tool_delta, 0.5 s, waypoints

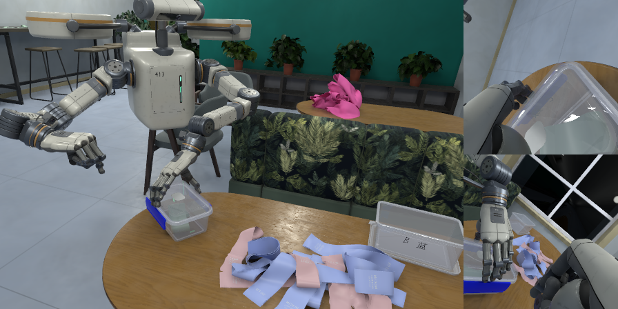R -319 364 738, 50 86 -2, 86 -50 -4, 0, tips 21 44 80, 17 47 124, 6 44 75, -10 40 66, -22 39 60. L -138 486 821, 18 95 -24, 82 -1 57, 96, tips 15 19 118, 21 -119 115, 4 -119 115, -13 -119 115, -28 -115 94. Camera 566, 1 39 92, 100 -4 0

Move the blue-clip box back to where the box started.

R500500500t500500500i500500500r500500500l500500500 L500499500t501479506i500516507m500506504r500507503l500503503
